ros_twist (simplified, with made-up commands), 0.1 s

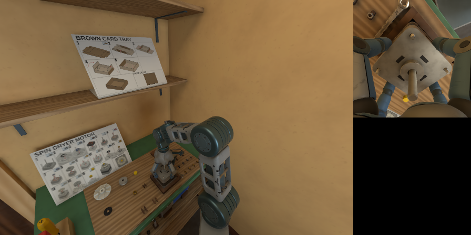R 496 9 104, 0 0 -100, -34 94 0, 99, tips 0 -59 157, 59 0 158, 0 60 157, -59 0 158. Base. Camera 24 129 731, 80 -33 -50, -38 -93 0

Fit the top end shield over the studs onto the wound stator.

twist: {linear: {x: -0.008, y: 0.003, z: -0.015}, angular: {x: 0.00, y: 0.00, z: 0.00}}
gripper: {position: 0.085}
thumb: {thumb_x: 0.000, thumb_y: -0.087, thumb_z: 0.025}
index: {index_x: 0.140, index_y: 0.010, index_z: 0.050}
middle: {middle_x: -0.010, middle_y: 0.142, middle_z: 0.049}
ring: {ring_x: -0.140, ring_y: 0.010, ring_z: 0.048}
cmd_vel: {linear: {x: 0.000, y: 0.000}, angular: {z: 0.00}}
